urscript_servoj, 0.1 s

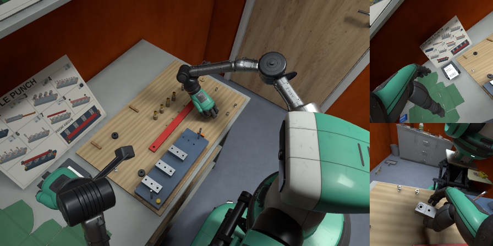R joints 116 36 -127 73 128 -107 -127, 462 -295 884, -12 -32 -94, -95 33 1, 42, tips 15 18 124, 23 75 126, 6 75 126, -10 40 66, -21 39 59. L joints 104 60 -41 96 75 -111 26, 491 338 1221, 0 0 -100, -100 0 0, 96, tips 15 12 123, 21 -106 124, 4 -106 125, -13 -107 122, -28 -104 102. Torso joints 205. Base. Camera 228 393 1813, 25 -50 -83, -83 -55 8
servoj([2.0268, 0.6357, -2.2251, 1.2760, 2.2315, -1.8727, -2.2147]) # right
rq_move(144) # right
set_thumb([0.015, 0.018, 0.124]) # right
set_index([0.023, 0.075, 0.126]) # right
set_middle([0.006, 0.075, 0.126]) # right
set_ring([-0.010, 0.040, 0.066]) # right
set_little([-0.021, 0.039, 0.059]) # right
servoj([1.8168, 1.0469, -0.7135, 1.6702, 1.3161, -1.9310, 0.4559]) # left
rq_move(0) # left
set_thumb([0.015, 0.012, 0.123]) # left
set_index([0.021, -0.106, 0.124]) # left
set_middle([0.004, -0.106, 0.125]) # left
set_ring([-0.013, -0.107, 0.122]) # left
set_little([-0.028, -0.104, 0.102]) # left
set_torso([0.205])
set_base([0.000, 0.000, 0.0000])

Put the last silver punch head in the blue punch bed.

servoj([2.0140, 0.6348, -2.2232, 1.2724, 2.2250, -1.8630, -2.2176]) # right
rq_move(143) # right
set_ring([-0.010, 0.040, 0.065]) # right
set_base([0.000, 0.000, 0.0001])
